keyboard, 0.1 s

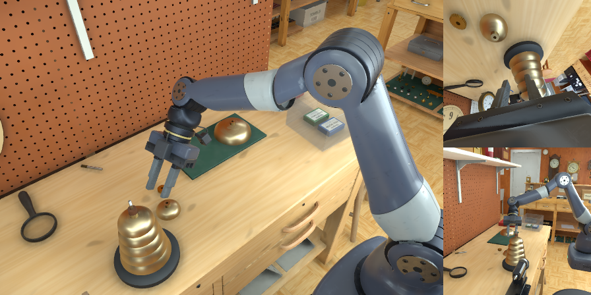R -157 578 500, -37 77 -53, 83 1 -56, 34. Base. Camera 715, -2 67 74, 100 2 0

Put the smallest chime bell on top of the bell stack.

> d4 f15 w14
